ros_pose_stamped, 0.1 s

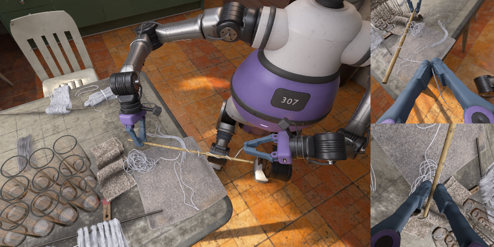R 425 -470 111, 35 25 -90, 94 -13 33, 5. L 384 -117 171, -2 -87 -48, -100 3 -1, 0. Camera 757 -228 725, -59 -15 -80, -27 96 2
right_pose: {position: {x: 0.4253, y: -0.4697, z: 0.1114}, orientation: {x: 0.719, y: 0.659, z: 0.218, w: 0.027}}
right_gripper: {position: 0.0053}
left_pose: {position: {x: 0.3838, y: -0.1173, z: 0.1705}, orientation: {x: 0.599, y: -0.619, z: 0.357, w: 0.362}}
left_gripper: {position: 0.0000}

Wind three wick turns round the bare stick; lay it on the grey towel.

right_pose: {position: {x: 0.4253, y: -0.4696, z: 0.1113}, orientation: {x: 0.720, y: 0.659, z: 0.218, w: 0.026}}
right_gripper: {position: 0.0000}
left_pose: {position: {x: 0.3734, y: -0.1256, z: 0.2035}, orientation: {x: 0.598, y: -0.620, z: 0.355, w: 0.363}}
